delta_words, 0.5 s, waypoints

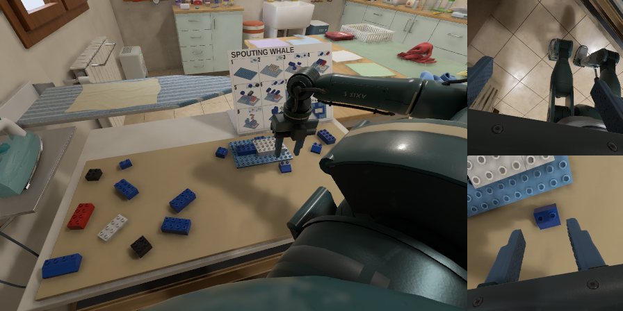R 158 409 462, -1 100 1, 99 0 14, 47. L -391 185 -91, 0 100 0, 71 0 71, 110. Base. Head -45 43. Camera 1311, 0 68 74, 100 0 0

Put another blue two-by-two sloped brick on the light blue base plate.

R right 3 down 7 near 6 tipaway 0 L right 0 B500500500
